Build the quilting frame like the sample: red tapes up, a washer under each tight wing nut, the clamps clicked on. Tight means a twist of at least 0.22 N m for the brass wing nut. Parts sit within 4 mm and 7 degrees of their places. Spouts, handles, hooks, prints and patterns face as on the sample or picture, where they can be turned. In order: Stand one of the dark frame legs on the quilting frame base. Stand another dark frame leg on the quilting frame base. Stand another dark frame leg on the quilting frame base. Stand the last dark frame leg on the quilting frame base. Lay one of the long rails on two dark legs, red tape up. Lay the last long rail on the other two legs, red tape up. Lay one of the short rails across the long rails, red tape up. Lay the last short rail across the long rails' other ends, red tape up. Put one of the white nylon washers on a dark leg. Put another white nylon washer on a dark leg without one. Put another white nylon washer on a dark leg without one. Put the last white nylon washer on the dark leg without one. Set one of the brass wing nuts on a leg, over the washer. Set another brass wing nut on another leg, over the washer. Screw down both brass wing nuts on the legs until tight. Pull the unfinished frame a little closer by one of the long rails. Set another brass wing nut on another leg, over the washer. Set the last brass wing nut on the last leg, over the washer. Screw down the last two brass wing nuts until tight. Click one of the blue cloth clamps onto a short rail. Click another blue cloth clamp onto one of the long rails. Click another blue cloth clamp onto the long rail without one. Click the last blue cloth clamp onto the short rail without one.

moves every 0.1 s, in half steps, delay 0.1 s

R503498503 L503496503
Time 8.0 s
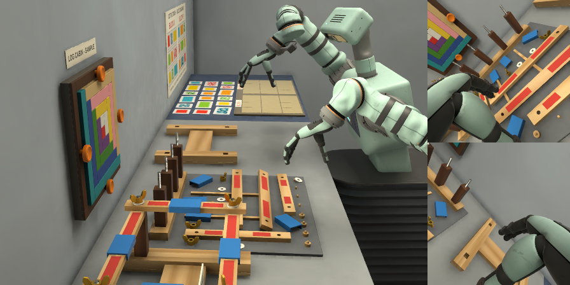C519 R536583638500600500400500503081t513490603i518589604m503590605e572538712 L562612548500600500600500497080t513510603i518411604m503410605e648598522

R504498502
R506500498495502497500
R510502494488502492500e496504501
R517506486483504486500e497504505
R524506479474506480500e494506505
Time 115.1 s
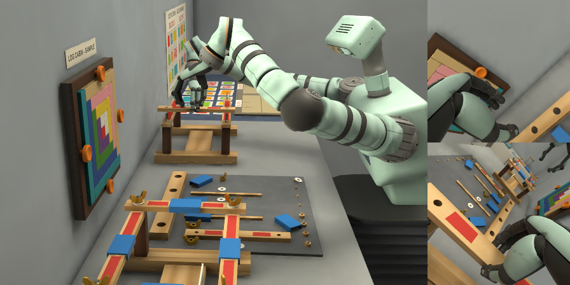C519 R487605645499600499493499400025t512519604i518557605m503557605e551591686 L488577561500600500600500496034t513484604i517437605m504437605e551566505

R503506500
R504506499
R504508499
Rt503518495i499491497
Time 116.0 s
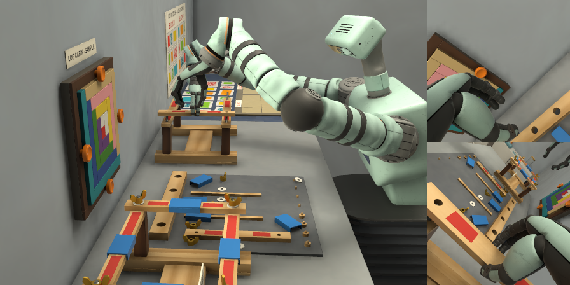C519 R487607645499600499493499400025t513519604i518557605m503557605e551593686 L487577561500600500600500496034t513484604i517437605m504437605e550566505

R500498500500498500500
hold
R504496499
R506496498500500500500
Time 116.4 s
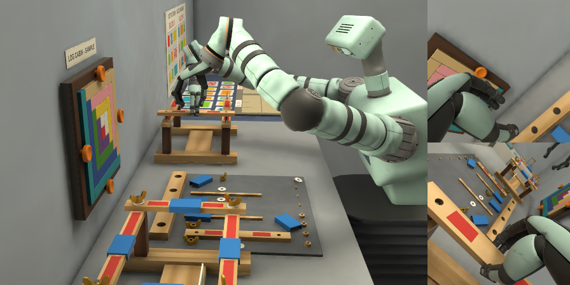C519 R487607645499600499494499400025t513519604i518557605m503557605e550592686 L487577561500600500600500496034t513484604i517437605m504437605e550566505

R507496499
R508496501
R506496500500502500500
hold
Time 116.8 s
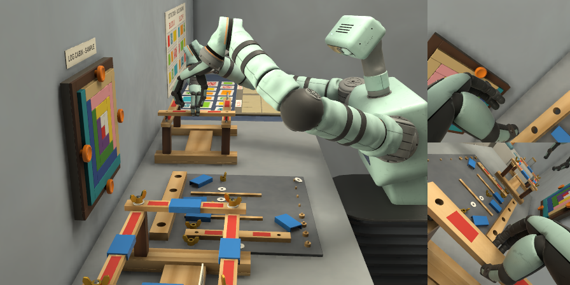C519 R488607645499600499494499400025t513520604i518557605m503557605e551593686 L487577561500600500600500496034t513484604i517437605m504437605e550566505

R501496502500502500500
hold
R500498500
hold
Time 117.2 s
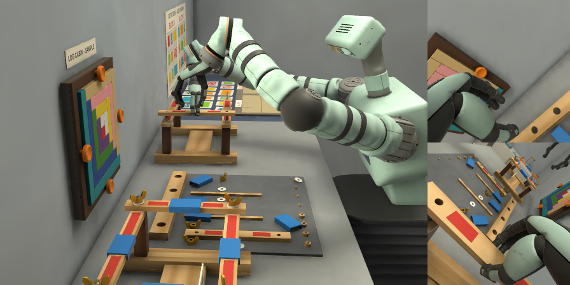C519 R487607645499600499493499400025t513520604i518557605m503557605e551592686 L488577561500600500600500496034t513484604i517437605m504437605e551566505

R502496499
R504496499
hold
R506496500
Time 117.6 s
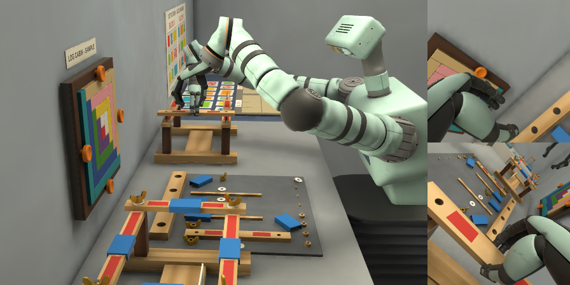C519 R487607645499600499493499400025t513520604i518557605m503557605e551592686 L487577561500600500600500496034t513484604i517437605m504437605e550566505

hold
hold
R503508500
R502522499
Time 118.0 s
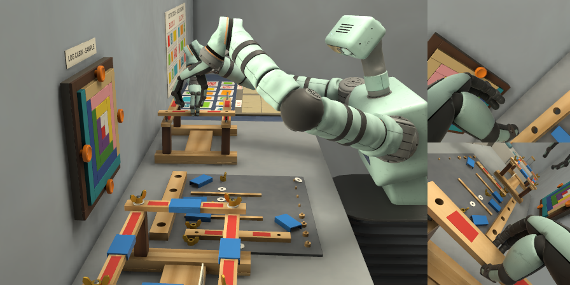C519 R487608645499600499493499400025t513520604i518557605m503557605e551593686 L488577561500600500600500496034t513484604i517437605m504437605e551566505

R500524500
R501520502t501518495i499491498
R503510500
hold
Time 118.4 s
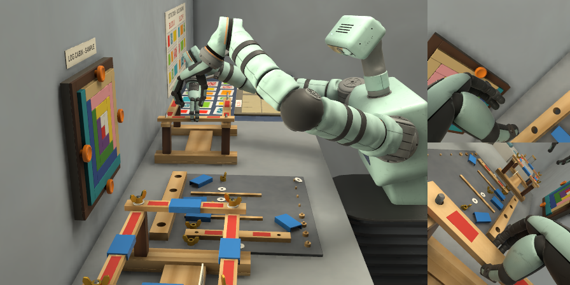C519 R487613645499600499493499400025t513520604i518557605m503557605e551596687 L487577561500600500600500496034t513484604i517437605m504437605e550566505

hold
hold
R503498500500498500500t501513497i500493498m501494498
Rt500504499i500498499m500498499
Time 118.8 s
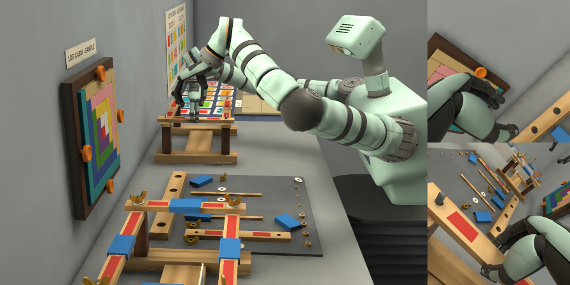C519 R487613645499600499494499400025t512520604i517557605m503557605e551596687 L488577561500600500600500496034t513484604i517437605m504437605e550566505

Rt500499500i500501500m500501500
Rt500499500i500501500m500501500
Rt500498500i500502500m500502500
Rt500498500i500502500m500503500
Rt500497500i500504500m500504500
hold
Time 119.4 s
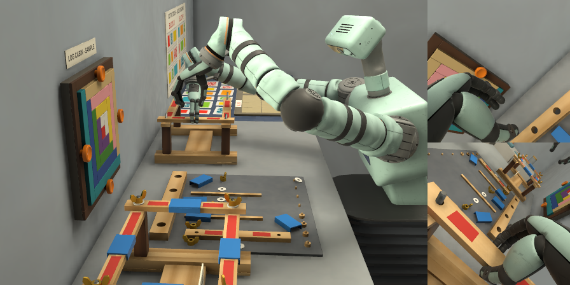C519 R487613645499600499494499400032t512516604i517560605m503561605e551596687 L487577561500600500600500496034t513484604i517437605m504437605e550566505

Rt500499500
hold
R503492500
R503470497
R509450489
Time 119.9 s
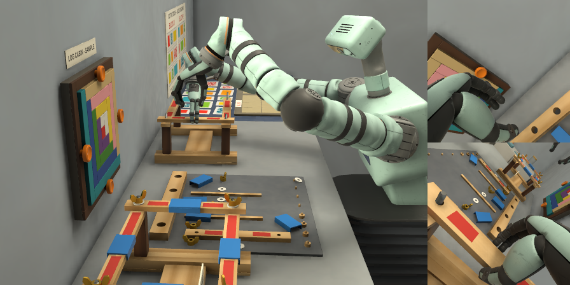C519 R487612645500600499494499400035t512515604i517563605m503563605e551594686 L487577561500600500600500496034t513484604i517437605m504437605e550566505

R523448462
R534456433
R541470419
R543478415
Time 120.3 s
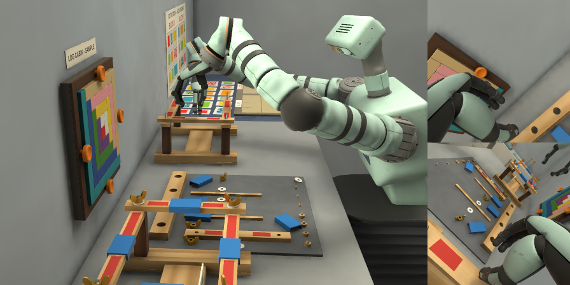C519 R492602635499600500494500400035t512515604i517563605m503563605e550591684 L488577561500600500600500496034t513484604i517437605m504437605e551566505

R544484414
R544486414499502498500
R544486414
R544486414
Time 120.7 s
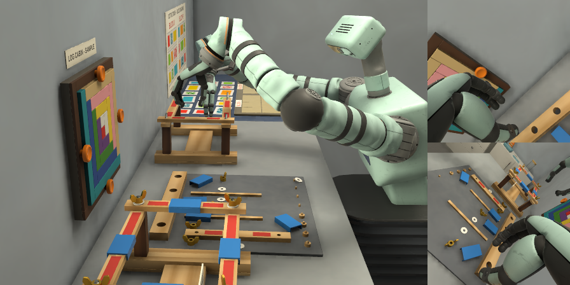C519 R501599616500600500493500400035t512515604i517563605m503563605e548590679 L487577561500600500600500496034t513484604i517437605m504437605e550566505

R540486421
R535488430
R529490445500500500500
R524492461
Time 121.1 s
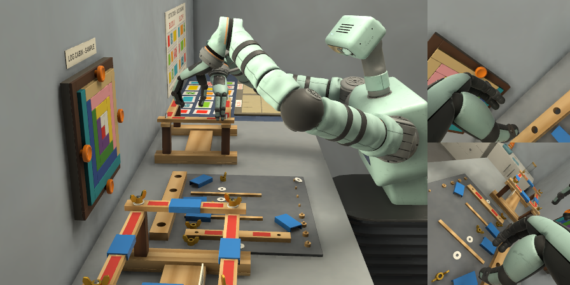C519 R509597598500600500493500400035t512515604i517563605m503563605e546588672 L488577561500600500600500496034t513484604i517437605m504437605e550566505

R514494480
R505496496
hold
hold
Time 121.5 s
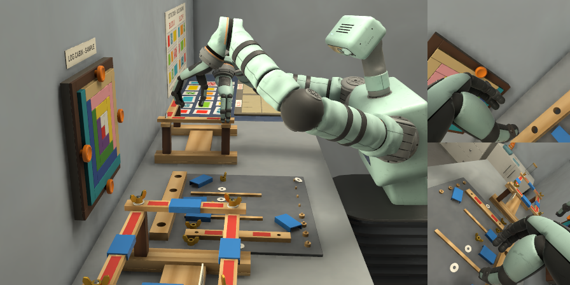C519 R511597594500600500493500400035t512515604i517563605m503563605e546588670 L487577561500600500600500496034t513484604i517437605m504437605e550566505

hold
hold
hold
L503496503
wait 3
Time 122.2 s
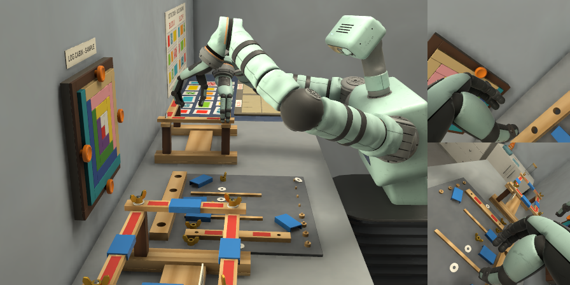C519 R511597594500600500493500400035t512515604i517563605m503563605e546588670 L487577561500600500600500496034t513484604i517437605m504437605e550566505

B500503500
B499510500
B497521500
B495532499
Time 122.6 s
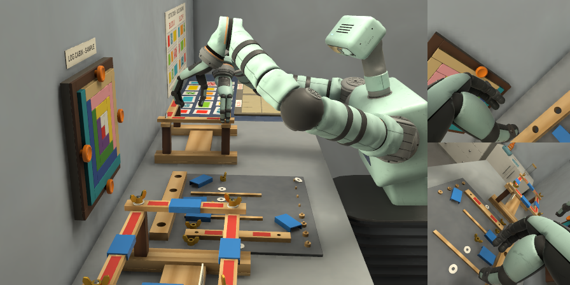C519 R511597591500600499493499400035t512515604i517563605m503563605e546588666 L488577558500600500600500496034t513484604i517437605m504437605e551566501

B493542499
R503496492 B492551499
B492557499
B491560499
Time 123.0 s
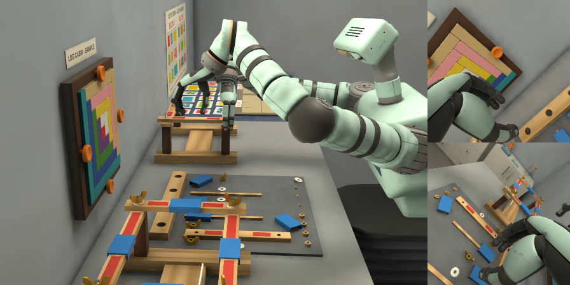C519 R513596568500600500493500400035t512515604i517563605m503563605e548588644 L490577535500600500600500495034t513484604i517437605m504437605e552566479

B491562499
B491563499
L503496500 B491561500
B491557500
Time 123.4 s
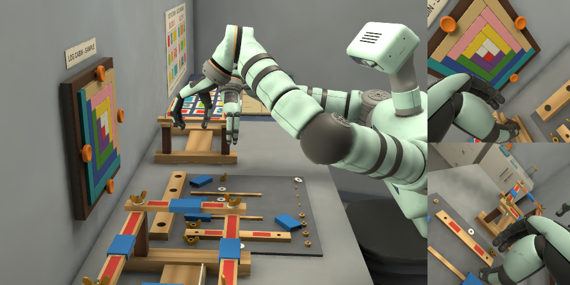C519 R515597540500600500492500400035t512515604i517563605m503563605e551588616 L491577507500600501600500495034t513484604i517437605m504437605e554566451

B492551499
B494543499
B495533500
B497523500
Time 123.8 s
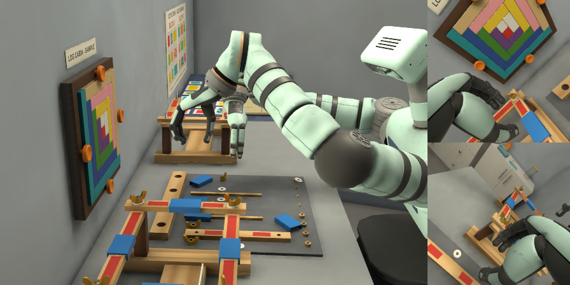C519 R516597520500600500492500400035t512515604i517563605m503563605e552588597 L493577487500600501600500495034t513484604i517437605m504437605e555566432

B498512500
hold
hold
hold
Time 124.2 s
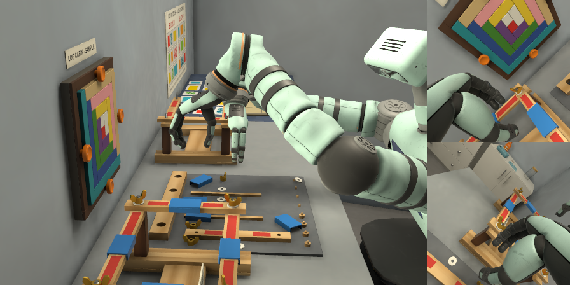C519 R517596518500600500492500400035t512515604i517563605m503563605e552588594 L493577485500600500600500495034t513484604i517437605m504437605e555566429

hold
hold
hold
hold
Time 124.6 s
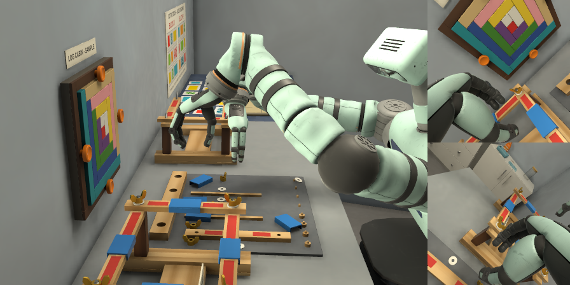C519 R517597518500600500492500400035t512515604i517563605m503563605e552588594 L493577484500600501600500495034t513484604i517437605m504437605e556566429

hold
R504522502t501499500i500502500m500502500
R502548499
R500568497
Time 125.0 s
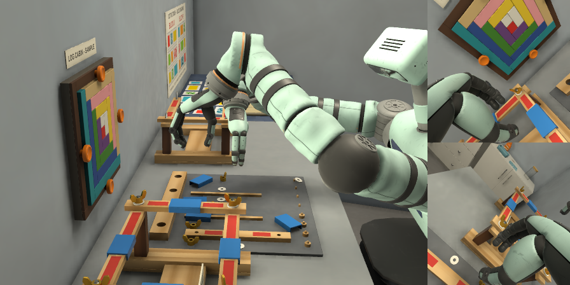C519 R517602518500600500492500400037t513515604i517564605m503564605e552592595 L493577485500600500600500495034t513484604i517437605m504437605e556566429

R502582499t500499500
R504588499
R504588499500498500500
R503580500
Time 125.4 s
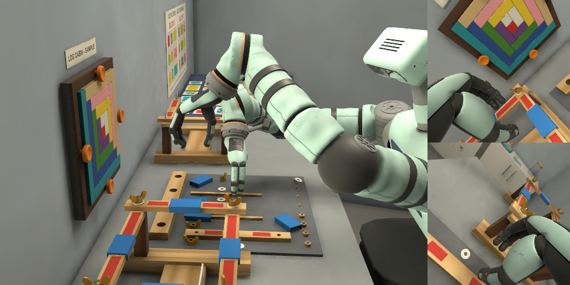C519 R517622517500600500493500400038t513514604i517565605m503565605e553605597 L493577485500600500600500495034t513484604i517437605m504437605e556566429

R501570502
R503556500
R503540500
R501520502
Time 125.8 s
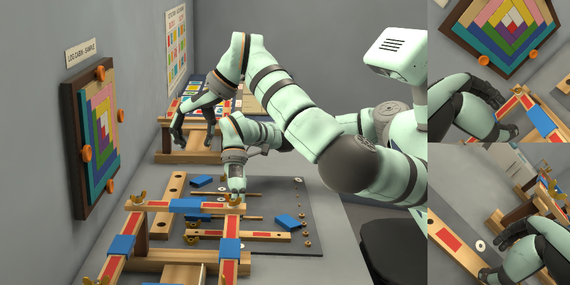C519 R517635517500600500493500400038t513514604i517565605m503565605e555614598 L493577485500600500600500495034t513484604i517437605m504437605e556566429

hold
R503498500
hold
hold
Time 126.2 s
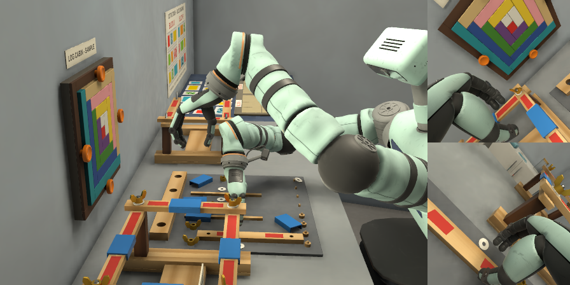C519 R517636517500600500493500400038t513514604i517565605m503565605e555615597 L493577485500600500600500495034t513484604i517437605m504437605e556566429

hold
R517482498
R534468494
R543474489
R545490488
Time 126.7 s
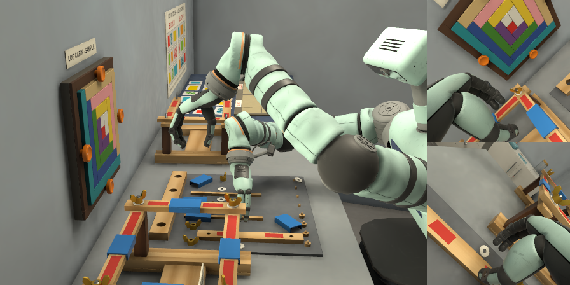C519 R523632516499600500493500400038t513514604i517565605m503565605e555612599 L493577485500600500600500495034t513484604i517437605m504437605e556566429

R529510494
R510526499
R503518500
R501504502
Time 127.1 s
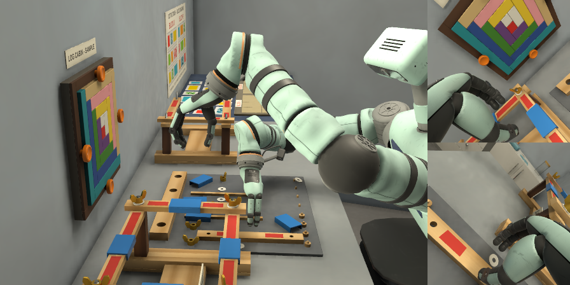C519 R526636515500600500493500400038t513514604i517565605m503565605e556615600 L493577485500600500600500495034t513484604i517437605m504437605e555566429

hold
hold
R503514500
R501532502e507532496
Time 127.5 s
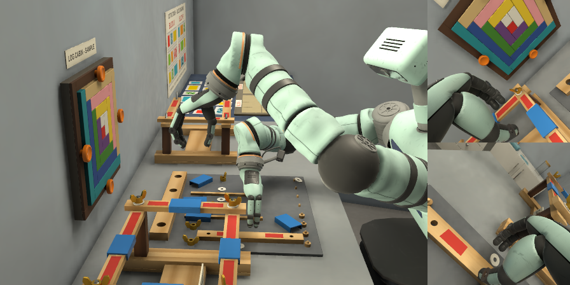C519 R526638515500600500493500400038t513514604i517565605m503565605e556616600 L493577485500600500600500495034t513484604i517437605m504437605e556566429

R501536502
R503536500
R504530502
R504520502
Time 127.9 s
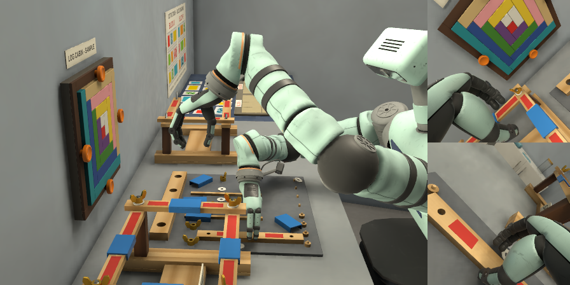C519 R526646515500600500493500400038t513514604i517565605m503565605e558622600 L493577485500600500600500495034t513484604i517437605m504437605e555566429

R503508500500502500500
hold
R501496502
hold
Rt500503500i500498500m500497500
Rt500505500i500492500m500495500
